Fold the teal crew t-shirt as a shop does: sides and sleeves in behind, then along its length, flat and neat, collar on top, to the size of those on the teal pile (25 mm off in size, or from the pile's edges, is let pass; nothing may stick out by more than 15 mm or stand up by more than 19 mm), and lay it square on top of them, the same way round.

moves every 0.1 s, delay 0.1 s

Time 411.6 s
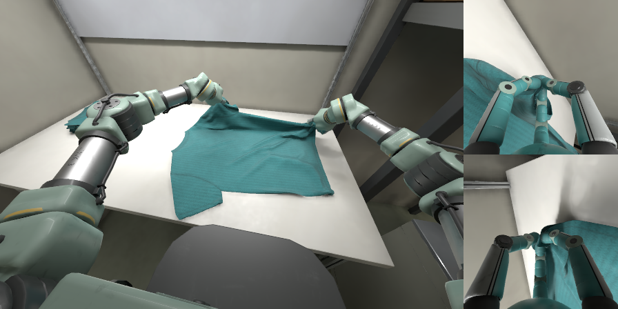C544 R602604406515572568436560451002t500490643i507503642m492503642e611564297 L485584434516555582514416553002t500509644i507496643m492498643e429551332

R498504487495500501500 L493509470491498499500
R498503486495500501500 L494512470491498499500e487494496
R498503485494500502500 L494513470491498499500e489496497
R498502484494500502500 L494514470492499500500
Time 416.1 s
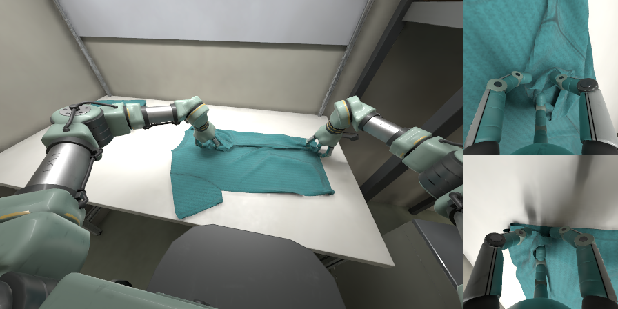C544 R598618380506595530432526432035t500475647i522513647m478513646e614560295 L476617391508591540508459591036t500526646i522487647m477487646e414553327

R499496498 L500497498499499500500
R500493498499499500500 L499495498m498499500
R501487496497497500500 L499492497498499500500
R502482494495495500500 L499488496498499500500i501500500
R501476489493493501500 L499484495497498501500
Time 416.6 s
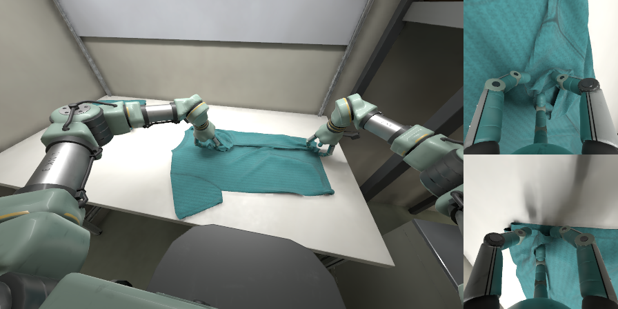C544 R598615380506596527434524429036t500474647i523513647m477513647e614558295 L476616390507592538507461592039t500528647i524486647m476487646e414552327

R502474484492492501500 L498481495496498501500
R501474477491491501500 L498480495495498501500
R501477471490491500500 L497480495494498500500
R500481464490490500500 L497481495494497500500
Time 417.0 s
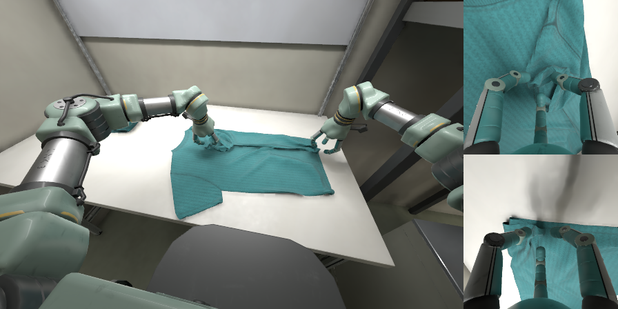C544 R599606372503598517442515420036t500474647i523513647m477513647e616551294 L475609388506594533505467594040t500528647i524486647m476486646e414548328

R500485459490490501500 L496481496494497500500
R500489452490490501500 L496481496495497500500
R499492448490491501500 L496482496495498500500
R498496449491492501500 L496484497496498500500
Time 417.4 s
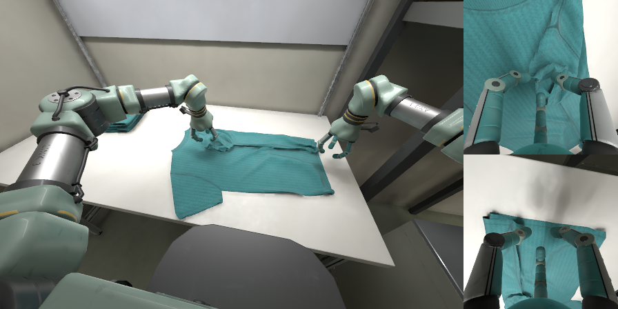C544 R599603356500600507451506413036t500474647i523513647m477513647e622547287 L474603387505596527502473596040t500528647i524486647m476486646e415544328

R498498454493493501500 L496487497496498500500
R498500464494495500500 L497491498
R498500475496497500500 L498494499498499500500
R499499486
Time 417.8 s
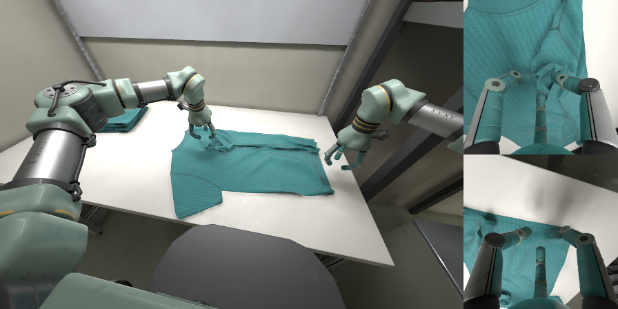C544 R598603345500600501456501410036t500474647i523513647m477513647e628546281 L473601387504597524500476597040t500528647i524486647m476486646e415542328

L499498499
hold
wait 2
L501499502
L503501507i499501500
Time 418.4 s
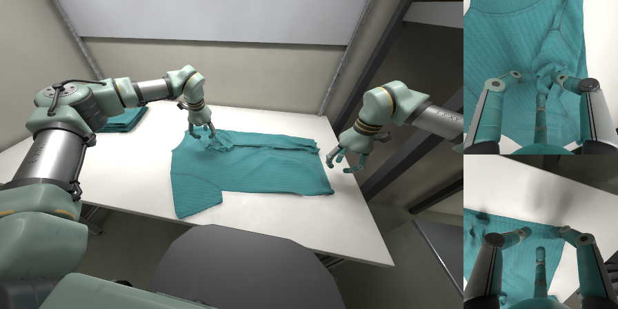C544 R598603344500600500456500410036t500474647i523513647m477513647e629546280 L473601387504597524500476597040t500528647i524486647m476486646e416542328

L508504514t500496499i495503498m505503499
L511506520501500500500t500498500i498501500m502501500
L514508525502500500500t500495499i493504498m507504498
L515508528t500501501i501499501m499499501
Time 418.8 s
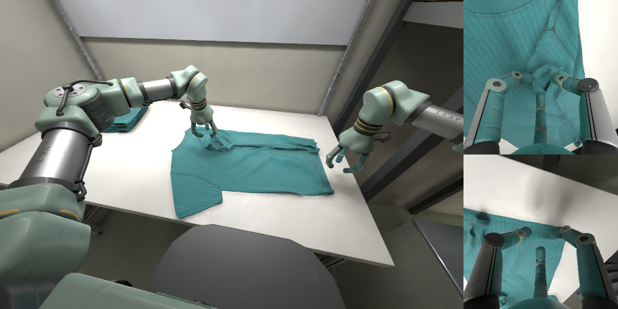C544 R598603344500600500456500410036t500474647i523513647m477513647e629546280 L476603393504597524500476597033t500525646i521488646m479488646e422543330

L515508528502500499500t500497499i496502499m504502499
L514507526502500499500t500501501i502499501m498498501
L511506520
L507503515502500500500
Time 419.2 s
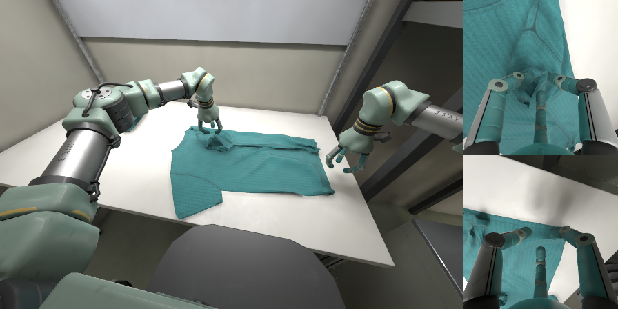C544 R598603344500600500456500410036t500474647i523513647m477513647e628546280 L481606402505596526500474597032t500524647i520488646m480488646e432546333

L504502507
hold
hold
L499498499
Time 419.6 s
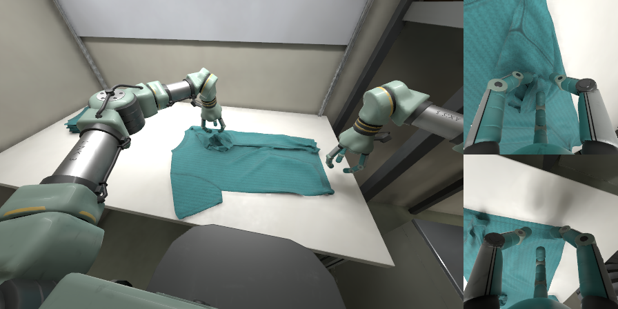C544 R598603344500600500456500410036t500474647i523513647m477513647e628546280 L482606405505596527500473596033t500525647i521488646m479487646e434547334

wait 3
L498500498
L496503496499500500500
L493507494498501500500
L491511493496501500500m500501500
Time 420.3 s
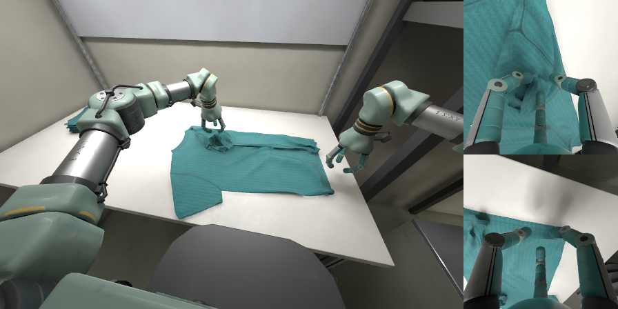C544 R598603344500600500456500410036t500474647i523513647m477513647e628546280 L481607404505596526500474597033t500525647i521488646m479487646e433547333

L491514493496500501500
L492516493495500501500
L494517494495500501500
L495516495495500501500
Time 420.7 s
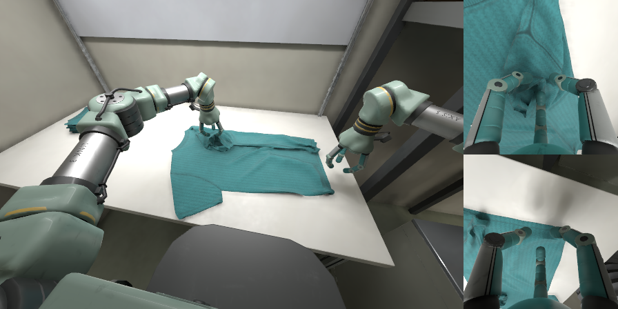C544 R598603344500600500456500410036t500474647i523513647m477513647e628546280 L478613402504598521501479598033t500525647i521488646m479488646e433550334

L497513496
L498509497498500500500
hold
hold
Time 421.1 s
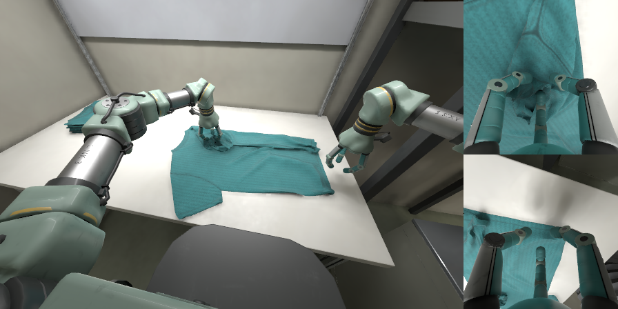C544 R598603344500600500456500410036t500474647i523513647m477513647e628546280 L478617401503598518501482598033t500525647i521488646m479488646e434552334

hold
L500499499t500496499i497502500m503501500
Lt500493497i493504497m507504497
Lt500497500i498501500m502501500
Lt500495498i493504497m506504497
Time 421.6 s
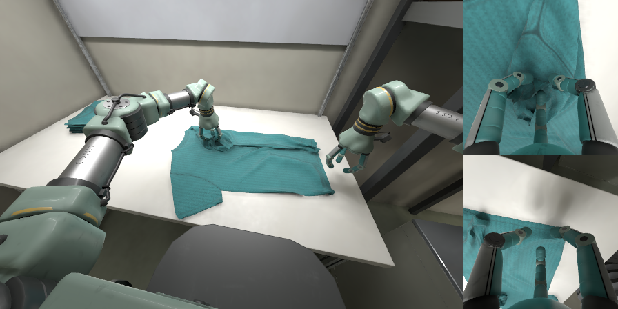C544 R598603344500600500456500410036t500474647i523513647m477513647e628546280 L478617401504598517501482598024t500520645i517490645m483490645e434552334

L499499498t500490496i488507494m512507494
Lt500486494i483510491m517510491
Lt500487494i485509491m516509491
Lt500485493i482510488m518510488
